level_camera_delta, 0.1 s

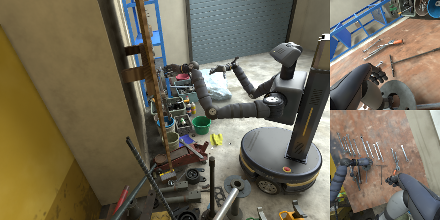R 352 625 1451, -45 34 -83, -86 -42 30, 96, tips 15 -12 123, 21 106 124, 4 106 125, -13 107 122, -28 104 102. L -75 489 1228, -97 19 -15, 13 -10 -99, 43, tips 14 -16 124, 21 -74 126, 4 -75 126, -13 -75 122, -27 -77 109. Camera 1370, -7 53 85, 99 14 0

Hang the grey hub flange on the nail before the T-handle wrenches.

R500500500 L531498505500500500499t500498501i500500500m500500500r500500500l500500500
